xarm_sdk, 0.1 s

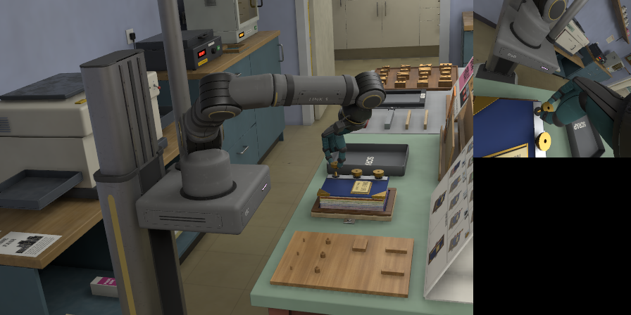R 398 -4 90, 0 0 -100, -76 65 -1, 10, tips 12 24 104, 13 54 105, 6 38 52. Base. Camera 635 -1274 588, -34 88 -34, 94 32 -10
arm.set_servo_cartesian([397.6, -3.9, 90.5, -179.7, 0.0, -130.3])
arm.set_gripper_position(101)
arm.move_thumb(12.2, 24.0, 104.2)
arm.move_index(12.6, 54.4, 105.2)
arm.move_middle(5.5, 37.9, 52.4)
base.move(0.0, 0.0, 0.0)

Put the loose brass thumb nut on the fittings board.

arm.set_servo_cartesian([397.6, -4.4, 93.1, -180.2, 0.1, -164.8])
arm.set_gripper_position(0)
arm.move_thumb(12.9, 36.8, 100.4)
arm.move_index(15.3, 40.9, 100.6)
arm.move_middle(5.5, 38.0, 52.4)
base.move(0.0, 0.1, 0.0)
